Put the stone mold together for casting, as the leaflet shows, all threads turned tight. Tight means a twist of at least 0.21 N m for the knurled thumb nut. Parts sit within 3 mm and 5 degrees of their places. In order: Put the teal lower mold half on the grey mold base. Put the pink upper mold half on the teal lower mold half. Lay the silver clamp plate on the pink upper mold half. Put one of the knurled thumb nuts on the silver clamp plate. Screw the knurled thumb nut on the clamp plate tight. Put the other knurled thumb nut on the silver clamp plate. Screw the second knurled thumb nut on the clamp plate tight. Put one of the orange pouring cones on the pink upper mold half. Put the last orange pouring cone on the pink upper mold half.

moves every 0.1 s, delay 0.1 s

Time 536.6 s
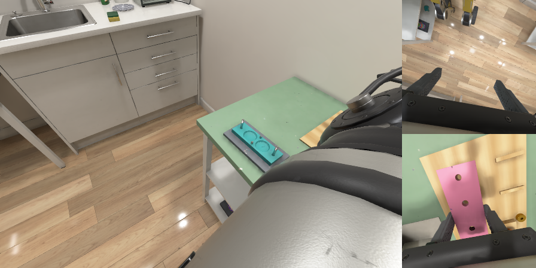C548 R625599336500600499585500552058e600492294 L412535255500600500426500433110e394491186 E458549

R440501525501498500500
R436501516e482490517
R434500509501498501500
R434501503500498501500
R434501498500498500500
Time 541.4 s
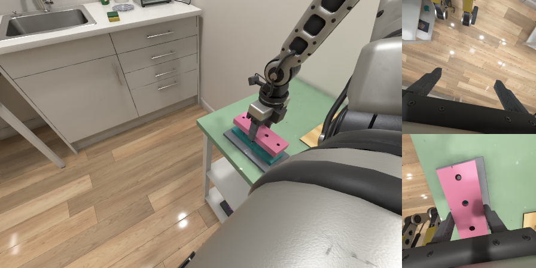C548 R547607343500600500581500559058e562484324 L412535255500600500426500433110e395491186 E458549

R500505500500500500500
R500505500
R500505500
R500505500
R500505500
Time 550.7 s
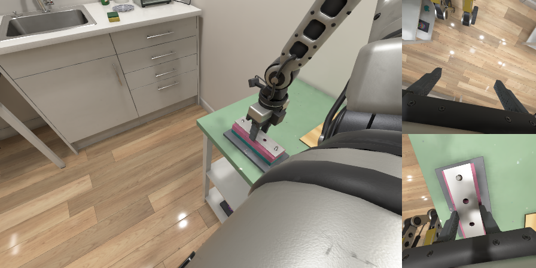C548 R547609343499600501582500558044e562485325 L412535255500600500426500433110e395492186 E458549

hold
hold
hold
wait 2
R500500500499499499500
R500499500498497499500
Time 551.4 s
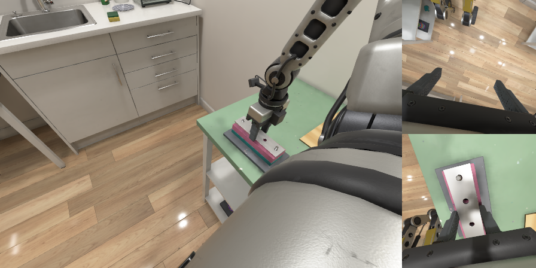C548 R547609343499600501581500558044e562485325 L412535255500600500426500433110e395492186 E458549

R500500500498499499500
R500500500499502499500
hold
R500500499500498500500
R500500500500498500500
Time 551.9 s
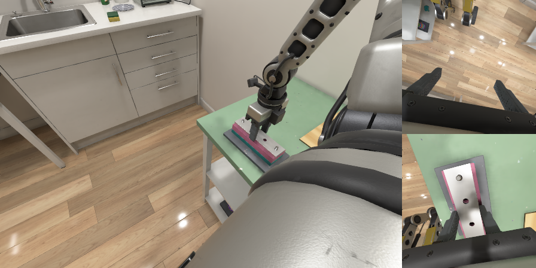C548 R547609343501600499581500558044e563486325 L412535255500600500426500433110e395492186 E458549

R500500501500502500500
R499500502500502500500
R499500501500498500500
hold
R500501500500500500500
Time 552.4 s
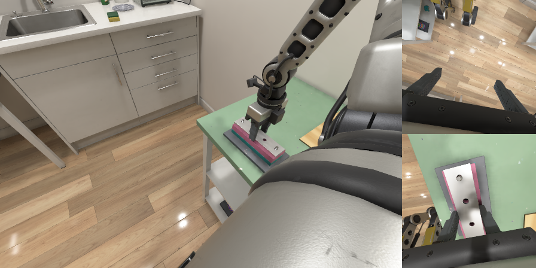C548 R546609343501600499580500559044e563486325 L412535255500600500426500433110e394492186 E458549

R500502500
R500503500499501499500
hold
hold
hold
R500501500500500501512
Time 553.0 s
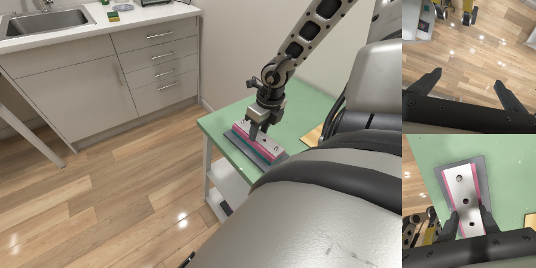C548 R547609343502600498581500559044e563487326 L412535255500600500426500433110e395492186 E458549

hold
R500501500500500500500
R500495500
R501485499
R512479500500502500500
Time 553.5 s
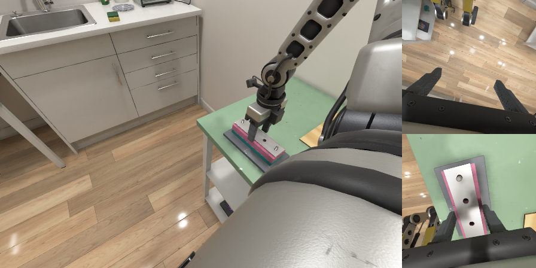C548 R547607343502600498581500559056e564485324 L412535255500600500426500433110e395492186 E458549

R530480501500504499500
R546487503502510498500
R557494504504517497487
R562498505505521496500
R563500504506522496500
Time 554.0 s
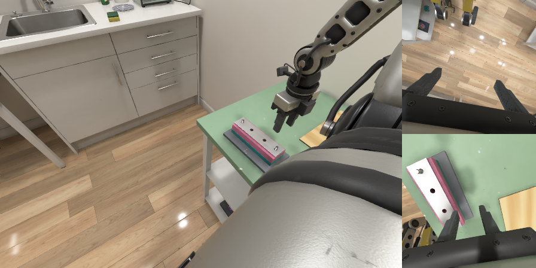C548 R571601344505600502592495539043e577481313 L412535255500600500426500433110e395492186 E458549

R563500504506522496500
R564500503507523496500
R564500501507523497500
R563499499507523497500
R563499497508522498500
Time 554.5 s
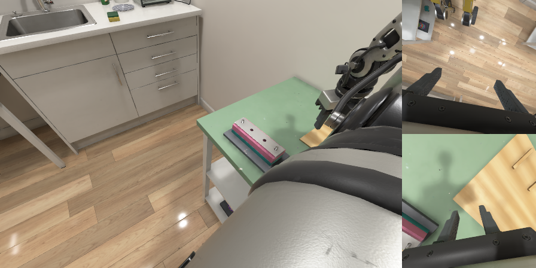C548 R601601345512599509599488501043e585483307 L412535255500600500426500433110e395492186 E458549

R563499495508522498500
R562500492508522498500
R562499490509522498500
R562499488509522499500
R561499486510522500500
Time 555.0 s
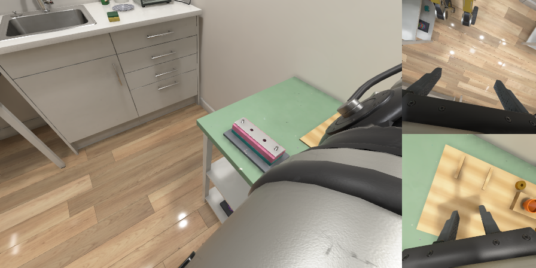C548 R634601341520596518591489459043e596489297 L412535255500600500426500433110e395492186 E458549

R560500485510522500500
R561501485510521500500
R557505486508517500500
R550510488505511500500
R537511491503506500500
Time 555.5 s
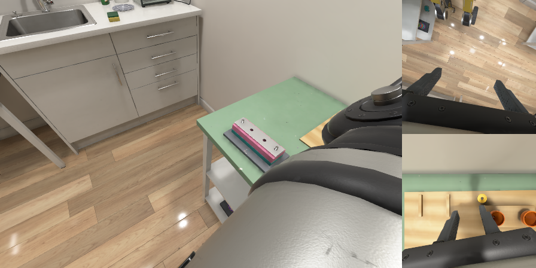C548 R668603333527593525570499428043e610506284 L412535255500600500426500433110e394492186 E458549

R524509494
R513504496
R505501499
hold
hold
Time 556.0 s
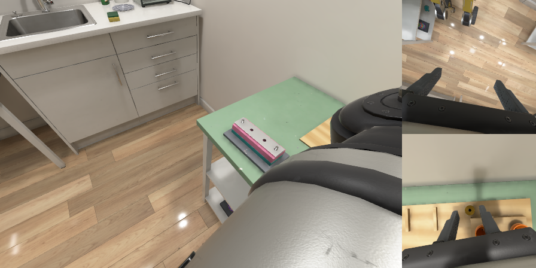C548 R675605331528593526568500427043e612512283 L412535255500600500426500433110e395492186 E458549

R500502501
R499510501
R498520501
R498528501
R500530501
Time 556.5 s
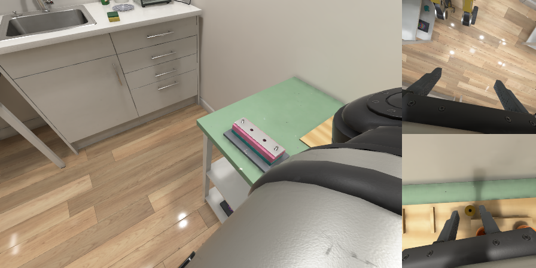C548 R674613332528593526568500427043e613518284 L412535255500600500426500433110e395492186 E458549

R500525500
R500516500
R500507500
hold
R500501500
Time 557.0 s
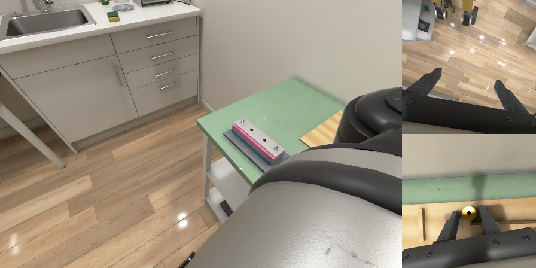C548 R674620332528592526568500427042e613524286 L412535255500600500426500433110e395492186 E458549

hold
R500501500500500500460
R500501500500500500460
R500501500500500500465
hold
R500499500
R500490500
R499478500
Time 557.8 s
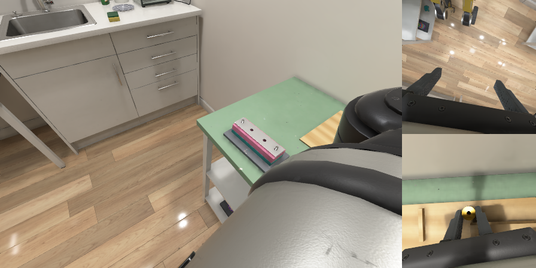C548 R674620332528592526568500427027e613522285 L412535255500600500426500433110e394492186 E458549

R495463500
R487455503499498500500
R469461507495490500500
R450475511491479500500
R440489513488468500500e487471504
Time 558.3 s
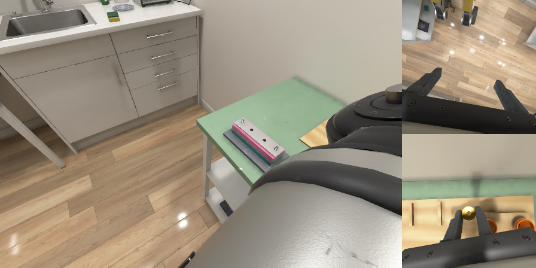C548 R665602334526594524575496434027e607501286 L412535255500600500426500433110e395492186 E458549

R438498513486461501500e490481504
R438501513485457502500e493488505
R438502512486456503500
R439501512488456504500
R439501512490456505500
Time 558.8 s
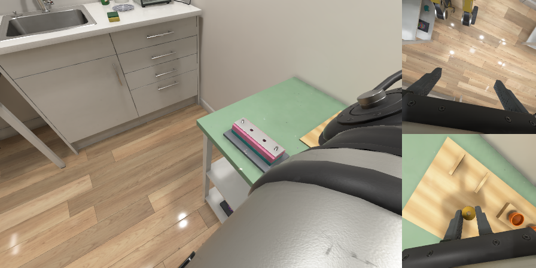C548 R633601340510599513599489503027e603495289 L412535255500600500426500433110e395492186 E458549

R439501512492456506500
R438501512493456507500
R438500513494456508500
R439500513496456509500
R439500512498456510500
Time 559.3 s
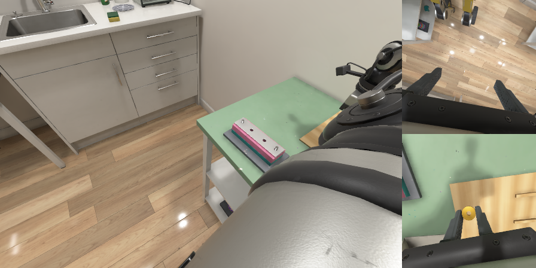C548 R600601347493600500566505575027e604499293 L412535255500600500426500433110e395492186 E458549

R439500512499457511500
R439500512500457513500
R439500512502457514500
R438499512504458515500
R439499512504460515500
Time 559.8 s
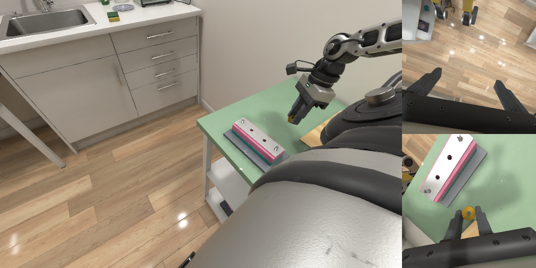C548 R567601353476596488489510599027e604512304 L412535255500600500426500433110e394492186 E458549

R444499512504469512500
R450500511503481508500
R463500508502491504500
R476500506
R489499503
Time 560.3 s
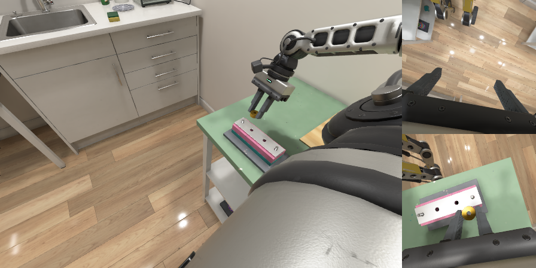C548 R543600358467593481450501587027e600522314 L412535255500600500426500433110e395492186 E458549

hold
R500500500
hold
hold
hold
Re499495500
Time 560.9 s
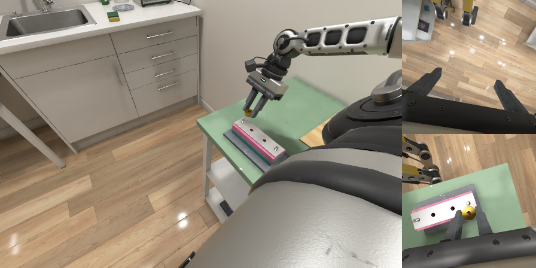C548 R540600359467593481450500587027e599524315 L412535255500600500426500433110e394492186 E458549

hold
Re497492502
Re496490503
Re496490503
Re496489502
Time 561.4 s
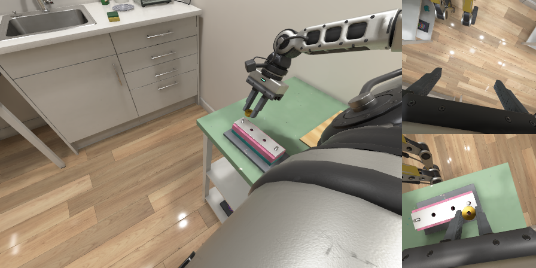C548 R540600359467593481450500587027e597520316 L412535255500600500426500433110e395492186 E458549

Re495489503
Re494487503
Re493487504
Re492486504
Re491485504
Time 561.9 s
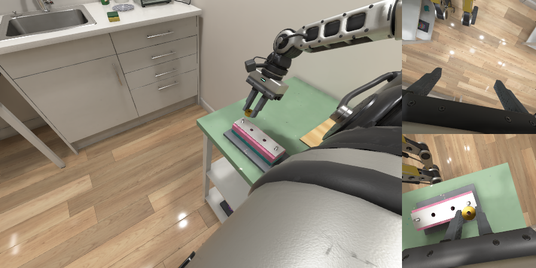C548 R540600359467593481450500587027e595514318 L412535255500600500426500433110e395492186 E458549

Re489484505
Re489485505
hold
hold
hold
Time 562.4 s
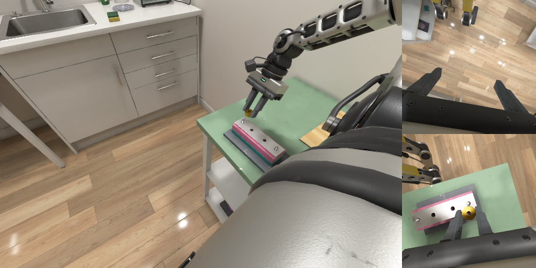C548 R540600359467592481450500587027e590507320 L412535255500600500426500433110e394492186 E458549

hold
R498501499
R497502498
R496502497
R496502497
R496502498
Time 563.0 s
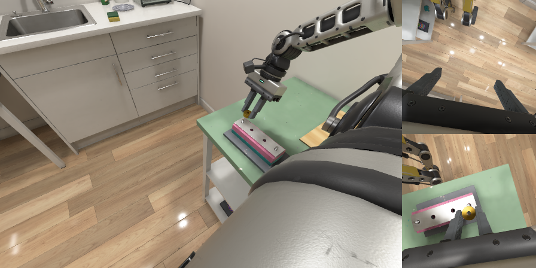C548 R539601358467593481450500587027e590507320 L412535255500600500426500433110e394492186 E458549

R496502498
R496502498
R496502498
R496502498
R496502498
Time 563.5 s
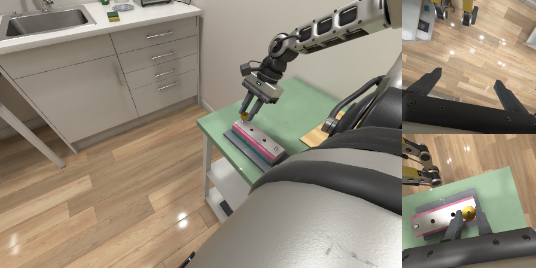C548 R537602357467593481450500587027e589508321 L412535255500600500426500433110e395492186 E458549

R497503499
R499504500
R500504500
R501504500
R500505500
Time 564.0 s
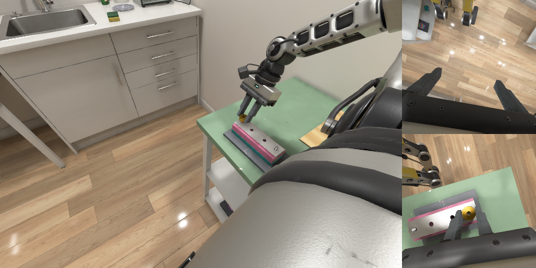C548 R536604357467592481450500587027e589510321 L412535255500600500426500433110e394492186 E458549

R500505500
R500504500
R500504500
hold
R500500500
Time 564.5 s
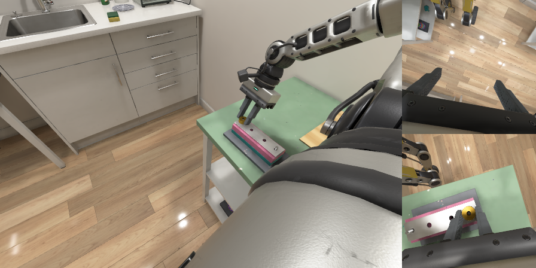C548 R536606357467592481450500587027e590512322 L412535255500600500426500433110e394492186 E458549

hold
hold
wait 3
R500500500500500500510
hold
hold
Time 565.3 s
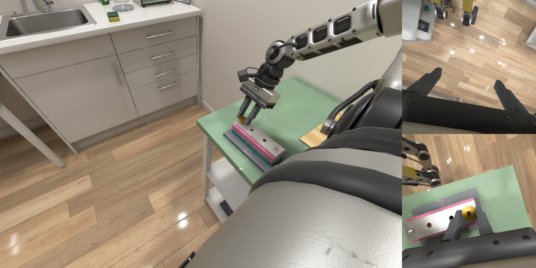C548 R536606357467592481450500587037e590511322 L412535255500600500426500433110e395492186 E458549

hold
R500500500500498500500
R500500500501489498500
R500500500503478496500
R500501500505469495500
R501501500506463495500e495514508
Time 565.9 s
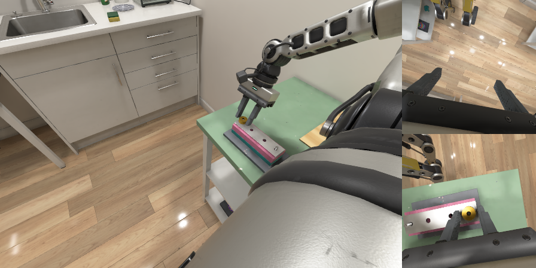C548 R536606357473594478437500578037e589514323 L412535255500600500426500433110e394492186 E458549

R501501500507460495500
R501501500507459496500
R500500500508459498500
R500500501508459499500
R500500501508460500500e496492501
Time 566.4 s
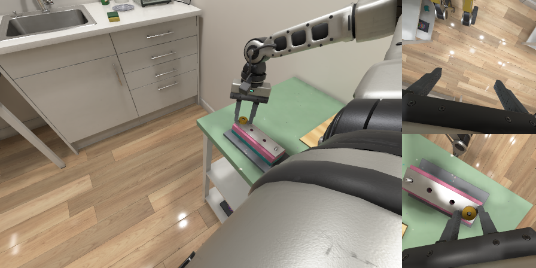C548 R537607357498598481400500509037e585516327 L412535255500600500426500433110e395492186 E458549

R500501500508460502500
R500500500508459503500
R500500500508460504500
R500500500506465504500
R500500500504475503464
